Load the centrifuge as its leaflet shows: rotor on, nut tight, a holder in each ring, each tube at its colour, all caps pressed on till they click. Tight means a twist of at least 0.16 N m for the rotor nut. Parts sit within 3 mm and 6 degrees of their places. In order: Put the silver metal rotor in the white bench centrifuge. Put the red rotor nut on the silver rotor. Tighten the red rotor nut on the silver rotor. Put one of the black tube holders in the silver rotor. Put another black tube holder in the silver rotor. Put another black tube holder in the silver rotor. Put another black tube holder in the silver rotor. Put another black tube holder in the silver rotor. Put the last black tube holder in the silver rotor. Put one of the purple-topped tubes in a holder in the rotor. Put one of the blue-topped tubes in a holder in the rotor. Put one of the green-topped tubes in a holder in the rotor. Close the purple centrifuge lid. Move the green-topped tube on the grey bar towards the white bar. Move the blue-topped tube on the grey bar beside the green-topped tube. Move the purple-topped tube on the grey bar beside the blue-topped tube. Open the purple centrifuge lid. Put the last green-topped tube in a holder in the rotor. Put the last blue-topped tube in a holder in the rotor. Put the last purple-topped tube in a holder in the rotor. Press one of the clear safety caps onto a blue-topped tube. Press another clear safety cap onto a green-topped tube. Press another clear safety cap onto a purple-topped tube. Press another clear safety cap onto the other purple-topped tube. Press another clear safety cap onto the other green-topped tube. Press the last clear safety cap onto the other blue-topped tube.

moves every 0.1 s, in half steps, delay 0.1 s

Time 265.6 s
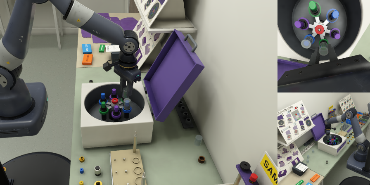C537 R496660461499600501433498575027e426554455

R497510500
R496508499
R499508499
R499508499
R499508499
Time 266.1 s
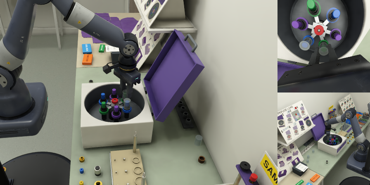C537 R496663461499600501433498575027e428555455

R499512499
R499514499
R499518499
R499520499
R500500500
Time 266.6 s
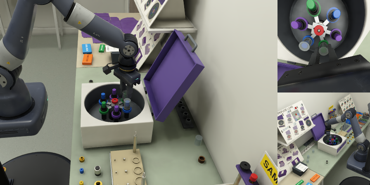C537 R495664461499600501433499575027e428555456

hold
hold
hold
hold
hold
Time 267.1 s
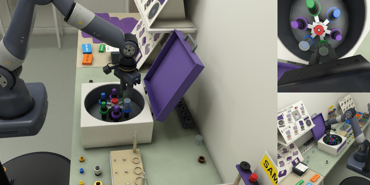C537 R496664461499600501433499575027e428555456

hold
hold
R499500499500500500510
R499500499500500500508
hold
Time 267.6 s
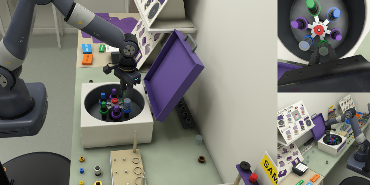C537 R496664461499600501433499575029e428555456

hold
hold
hold
hold
hold
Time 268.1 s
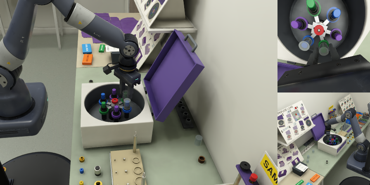C537 R496664461499600501433499575035e428555456

R497500500
hold
hold
hold
hold
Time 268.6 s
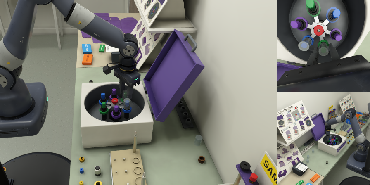C537 R495664461499600501433499575035e428555456

R499484499
R499466501500500497507
R499442513500502497500
R497424530500504497500
R496432558
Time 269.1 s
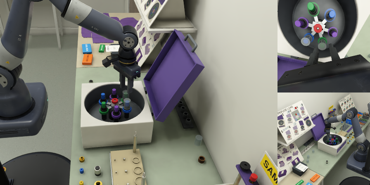C537 R496654463500600501434500575035e424553456

R494452584501504499500
R493478602503506497500
R492502609504506496500
R492520612506504497500
R492528609506506497500
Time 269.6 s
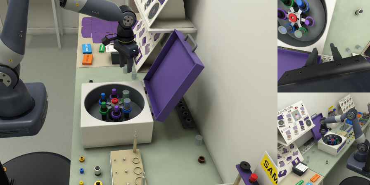C537 R494647489503600502438500578042e419551463

R492532607504506496500
R492534609504506496500
R492534609504506496500
R492534609504506496500
R494536608504506496500
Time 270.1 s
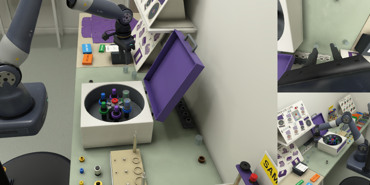C537 R492657520507600505442500582042e424557477

R494540605504506496500
R495548601503504497500
R496556594503504497500
R501562574503504497500
R502560551503502497500
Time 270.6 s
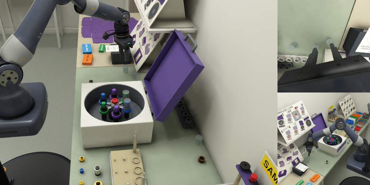C537 R491670548510599506446500584042e429568494

R503546527
R500530508
R500514500
hold
hold
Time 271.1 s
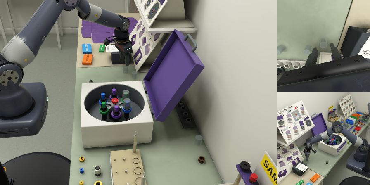C537 R492680553511599507447500585042e432576501

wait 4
R498496496
hold
hold
hold
R500504500
R503512500
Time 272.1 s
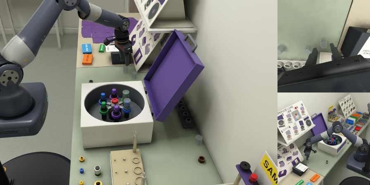C537 R492680553511599507447500585042e432576500

R503526500501502499500
R504534501
R504536501
R504532501
R501522499
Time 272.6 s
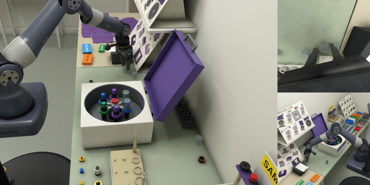C537 R493688554512599508448500585042e435580502

R500512500
R499504499
R499500499
hold
hold
R499498499500500500476
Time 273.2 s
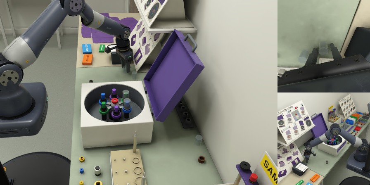C537 R494691554512599508448500585042e436582503

hold
hold
hold
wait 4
R500482497
R498462493
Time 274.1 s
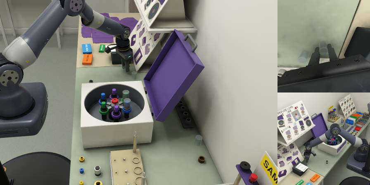C537 R494691554512599507448500585027e436582504

R497436476500502500500
R497420456
R494418429500504500500
R493430407
R494442394500504500500
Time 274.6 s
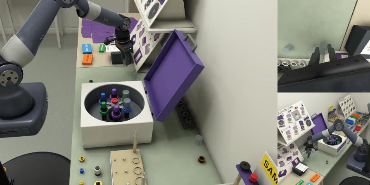C537 R493674545512599508449500586027e431570495

R492456390500506500500
R492464384499506501500
R493468380499504501500
R493472383500504500500
R493474383500506500500
